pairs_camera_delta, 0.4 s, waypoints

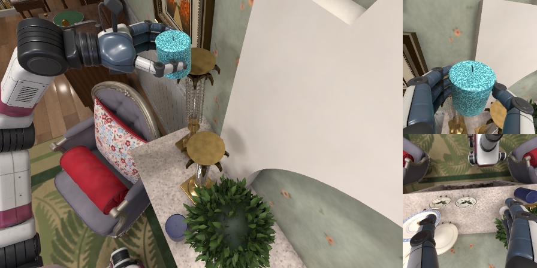R 37 444 317, -5 53 84, -48 -76 45, 126, tips 0 -75 145, 23 74 147, 0 74 147, -23 74 147. L -62 -180 462, 90 -14 41, 34 80 -49, 66, tips 0 45 145, 23 -38 146, 0 -39 147, -23 -40 147. Camera 847, 5 -53 -84

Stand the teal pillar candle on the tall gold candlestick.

R: position x=+0 y=+0 z=+0 rotation rx=+0.0 ry=-0.1 rz=+0.0 | L: position x=+46 y=-46 z=+44 rotation rx=+0.7 ry=-3.7 rz=-6.7 grip=-14 thumb thumb_x=+0 thumb_y=-27 thumb_z=-5 index index_x=+0 index_y=+15 index_z=-2 middle middle_x=+0 middle_y=+16 middle_z=-2 ring ring_x=+0 ring_y=+17 ring_z=-2
